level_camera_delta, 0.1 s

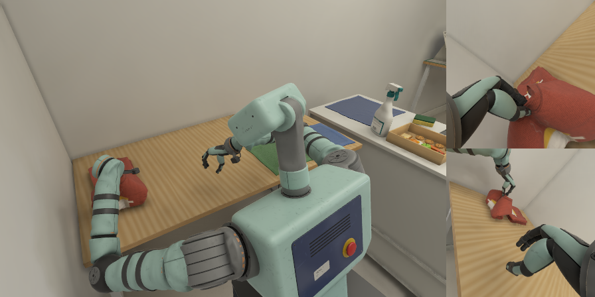R -64 589 769, -22 97 1, -87 -21 44, 35, tips 13 16 104, 18 63 105, 3 63 105. L -430 613 747, -14 96 23, 53 27 -81, 1, tips 12 -28 105, 18 -40 105, 4 -42 106. Base. Camera 1523, -2 55 84, 100 4 0

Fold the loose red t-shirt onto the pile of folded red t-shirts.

R502497496500500500500t500500500m500500500 L502496496500500500499t506463480i496523487m500512492
